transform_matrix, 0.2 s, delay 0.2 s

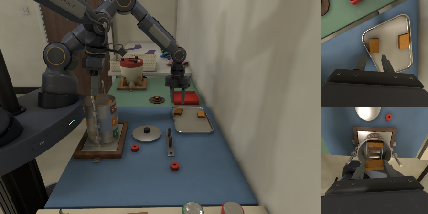R 270 113 226, -13 -5 -99, 46 -89 -1, 56. L 505 424 78, 7 -8 -99, 99 -14 8, 43. Base. Camera 703 -469 502, -27 85 -45, 95 31 1
right matrix: 0.881 0.456 -0.127 0.270 0.453 -0.890 -0.053 0.113 -0.137 -0.010 -0.990 0.226; gripper: 0.056
left matrix: 0.149 0.987 0.068 0.505 0.986 -0.144 -0.079 0.424 -0.069 0.079 -0.995 0.078; gripper: 0.043
base: 0.000 0.000 0.000

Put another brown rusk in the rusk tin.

right matrix: 0.920 0.343 -0.192 0.251 0.335 -0.939 -0.072 0.106 -0.205 0.002 -0.979 0.222; gripper: 0.053
left matrix: 0.008 1.000 0.006 0.511 1.000 -0.008 0.004 0.444 0.004 0.006 -1.000 0.059
